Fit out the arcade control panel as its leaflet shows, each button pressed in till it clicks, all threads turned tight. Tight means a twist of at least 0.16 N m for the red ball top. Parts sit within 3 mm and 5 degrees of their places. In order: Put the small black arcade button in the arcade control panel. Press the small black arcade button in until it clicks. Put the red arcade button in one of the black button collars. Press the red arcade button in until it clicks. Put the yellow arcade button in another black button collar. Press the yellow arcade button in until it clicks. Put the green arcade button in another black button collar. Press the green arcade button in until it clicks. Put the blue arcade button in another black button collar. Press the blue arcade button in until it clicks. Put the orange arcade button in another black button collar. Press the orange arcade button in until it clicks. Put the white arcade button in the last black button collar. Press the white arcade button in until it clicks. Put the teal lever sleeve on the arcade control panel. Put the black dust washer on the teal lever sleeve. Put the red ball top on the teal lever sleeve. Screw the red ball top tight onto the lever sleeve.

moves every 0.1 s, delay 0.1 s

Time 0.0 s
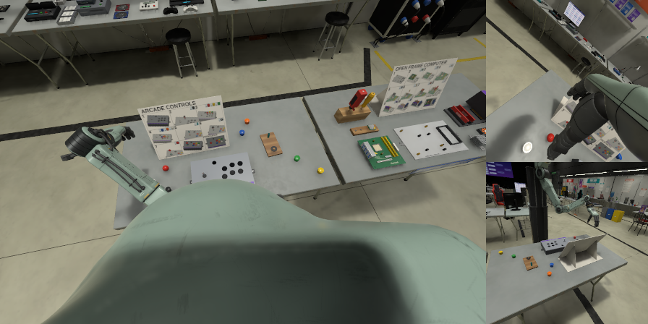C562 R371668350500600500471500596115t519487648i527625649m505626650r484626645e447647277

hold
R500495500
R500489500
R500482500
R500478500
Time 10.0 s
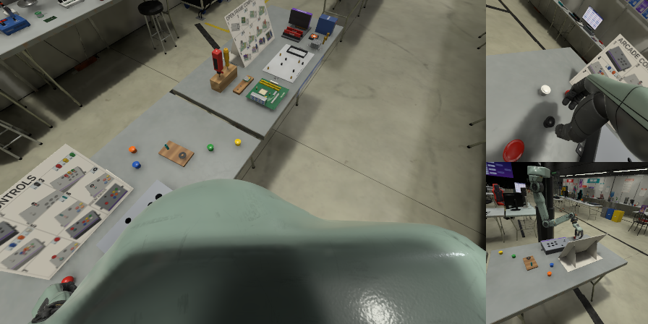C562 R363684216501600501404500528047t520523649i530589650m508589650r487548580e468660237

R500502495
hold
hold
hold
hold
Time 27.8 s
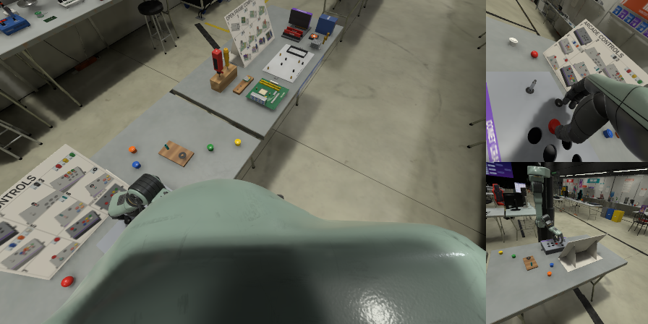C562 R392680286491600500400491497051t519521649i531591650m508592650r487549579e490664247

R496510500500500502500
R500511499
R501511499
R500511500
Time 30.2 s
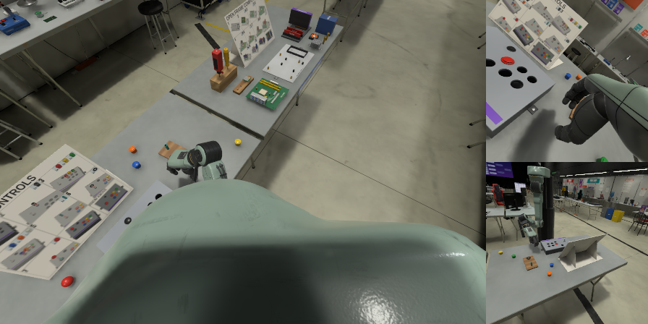C562 R436681331491600501408491538052t520520648i531591650m508592650r487548580e492664248

R538503538499517497500
R538503538500517497500
R539503539500516496500
R539503538500515496500
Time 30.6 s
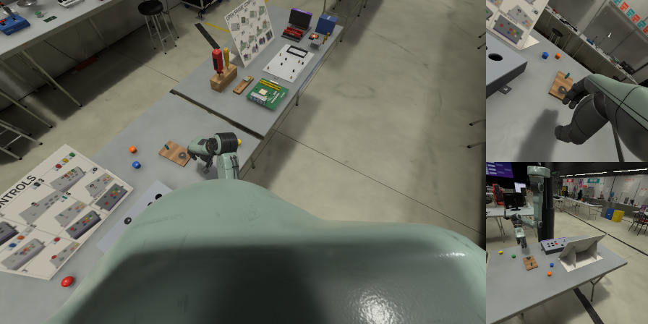C562 R453682348495600501421495561052t520520648i531591650m508592650r487548580e492663254

R538503538500514497500
R538503538500513497500
R539503539500511497500
R539503538500508498500
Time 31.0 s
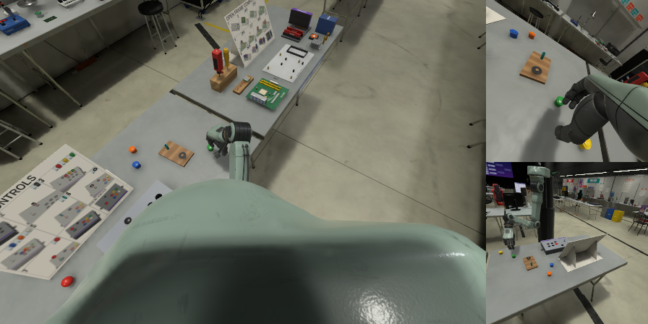C562 R471684364498600500434499575052t520520648i531591650m508592650r487548580e493662265

R536502536500506499500
R532502532500504499500
R525502524
R517501517
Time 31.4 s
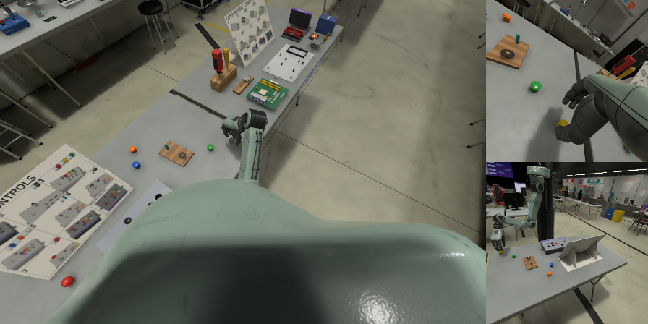C562 R486685379499600499440500580052t519520648i531591650m508592650r487548580e497658277

R508500508
R502499502
hold
hold
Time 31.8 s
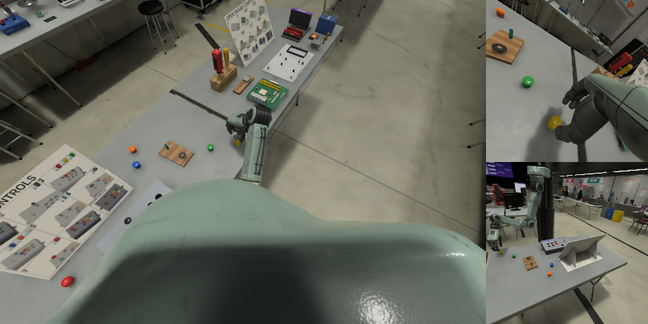C562 R489685382500600500440500580052t520520648i531591650m508592650r487548580e499657281

hold
R501507500t500501500i500497499m500499500
R502514499t500504500i500494499m500495500
R502519499i500495500
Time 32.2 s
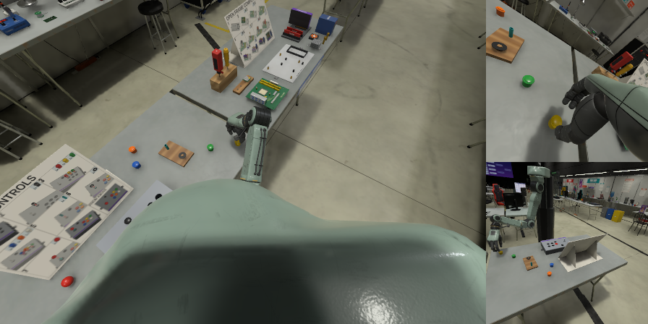C562 R490687382500600500440500580050t520521648i531590650m508591650r487548580e499657281

R502521499t500504500i500496500m500495500
R501518500t500503500i500496500m500495500
R500513500t500503500i500496500m500495500
R500507499t500503500i500496500m500495500
